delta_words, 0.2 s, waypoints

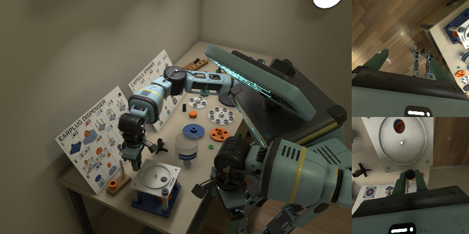R -145 865 767, 1 100 0, -28 1 -96, 25. L 131 692 455, 0 100 1, -24 -1 97, 110. Base. Camera 1048, 0 63 78, 100 -1 0

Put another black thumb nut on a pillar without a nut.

R left 1 up 1 near 10 ccw 3 close 10 L right 0 B500500500
